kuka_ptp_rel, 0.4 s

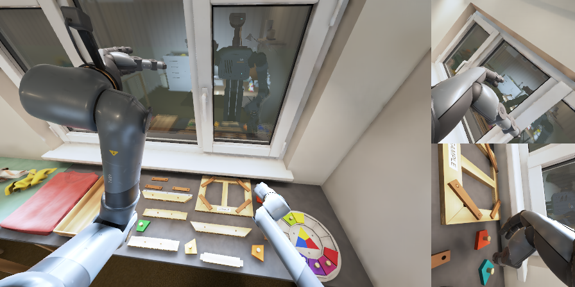R joints -6 19 -24 102 -16 -48 -6, 539 -250 94, 30 -49 -82, 86 51 1, 43, tips 17 17 123, 26 76 125, 6 77 125, -13 40 66. L joints 40 16 -9 138 -12 -91 105, 544 184 704, 85 -51 -8, -52 -85 -10, 96, tips 17 13 122, 29 -106 123, 6 -107 125, -18 -107 121. Torso joints 744. Base. Camera 136 1 770, 78 1 -63, 1 -100 0

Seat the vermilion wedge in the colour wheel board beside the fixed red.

R: PTP_REL {A1 2.74, A2 -2.96, A3 -0.12, A4 -6.22, A5 -3.59, A6 1.80, A7 2.84}
R: GRIP(43.2)
L: PTP_REL {A1 -0.08, A2 0.00, A3 0.12, A4 -0.04, A5 0.09, A6 0.12, A7 -0.03}
